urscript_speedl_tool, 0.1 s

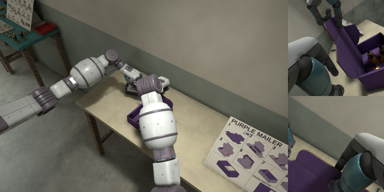R 108 785 701, 8 99 12, 60 -15 79, 5, tips 21 37 153, 24 72 155, 9 54 92. L -4 875 831, 38 91 -16, -80 41 43, 12, tips 22 -36 153, 23 -81 154, 8 -55 92. Base. Camera 1809, 2 75 66, 100 -3 0

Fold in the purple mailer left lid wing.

speedl(in_tool([0.000, -0.001, 0.004, 0.00, 0.00, 0.00]), a=5) # right
rq_move(249) # right
set_thumb([0.000, 0.000, 0.000]) # right
set_index([0.000, -0.017, 0.000]) # right
set_middle([0.000, 0.000, 0.000]) # right
speedl(in_tool([0.000, 0.000, 0.000, 0.00, 0.00, 0.00]), a=5) # left
rq_move(230) # left
set_thumb([0.000, 0.000, 0.000]) # left
set_index([0.000, 0.000, 0.000]) # left
set_middle([0.000, 0.000, 0.000]) # left
set_base([0.000, 0.000, 0.00])
